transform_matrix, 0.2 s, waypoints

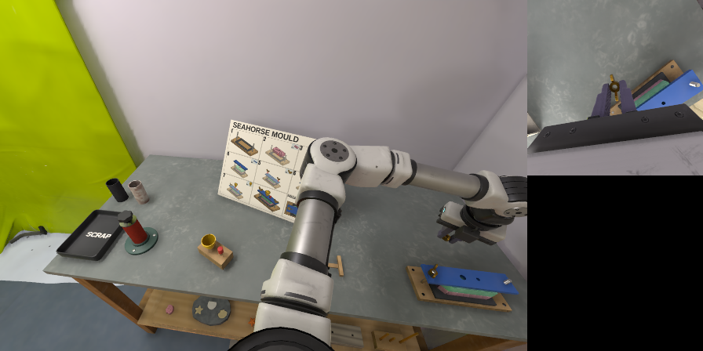R 679 -421 109, 25 -10 -96, -42 -91 -1, 17. Base. Camera 253 17 621, 74 15 -66, 20 -98 0
matrix: 0.871 -0.421 0.252 0.679 -0.409 -0.907 -0.103 -0.421 0.272 -0.014 -0.962 0.109; gripper: 0.017
base: 0.000 0.000 0.000

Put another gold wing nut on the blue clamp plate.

matrix: 0.871 -0.421 0.254 0.642 -0.406 -0.907 -0.110 -0.469 0.277 -0.007 -0.961 0.114; gripper: 0.000
